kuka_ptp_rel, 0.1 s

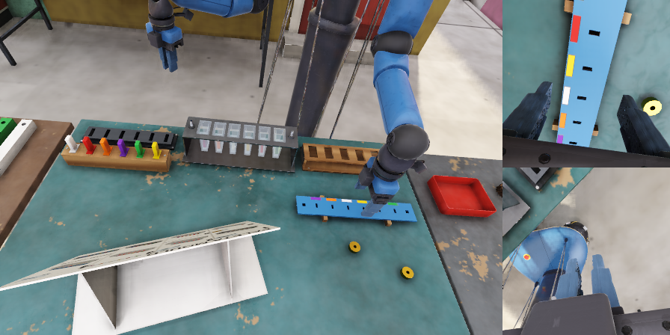R joints 23 -5 115 0 -110 -22, 369 -342 190, 0 1 -100, -3 -100 -1, 16. L joints 24 0 89 0 -88 -84, 402 354 77, 0 0 -100, 87 49 0, 76. Torso joints 845. Base. Camera 929 258 692, -56 -27 -78, -52 85 8

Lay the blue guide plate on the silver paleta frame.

R: PTP_REL {A1 0.29, A2 0.05, A3 -0.12, A4 0.09, A5 0.05, A6 -0.26}
L: PTP_REL {A1 -0.20, A2 -0.14, A3 0.27, A4 -0.07, A5 -0.08, A6 0.20}
